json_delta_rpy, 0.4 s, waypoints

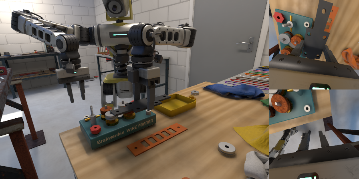R 440 -173 111, 0 0 -100, 50 -87 0, 33. L 550 80 124, 0 0 -100, 86 51 0, 65. Base. Camera 1008 39 327, -95 3 -32, 5 100 -5

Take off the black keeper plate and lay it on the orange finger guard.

{"right": {"position": {"x": -0.1, "y": -0.1, "z": 0.3}, "rotation": {"roll": 0.1, "pitch": 0.0, "yaw": 0.0}}, "left": {"position": {"x": 27.0, "y": 47.9, "z": -49.3}, "rotation": {"roll": 0.5, "pitch": -0.3, "yaw": 0.0}, "grip": 0.50}}
